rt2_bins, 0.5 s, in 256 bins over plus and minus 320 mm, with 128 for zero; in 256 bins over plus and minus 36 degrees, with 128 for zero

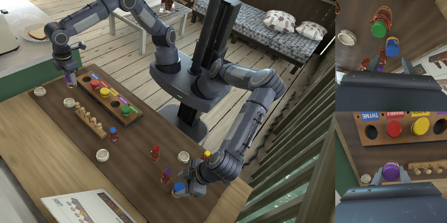R 601 -284 923, 0 0 -100, -1 100 0, 43. L 596 385 872, 21 -35 -91, 86 51 0, 62. Base. Camera 888 457 1577, -55 -35 -75, -66 74 13

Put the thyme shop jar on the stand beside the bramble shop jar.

0 104 168 128 128 128 128 177 128 128 128 128 128 128 111 128 128 128
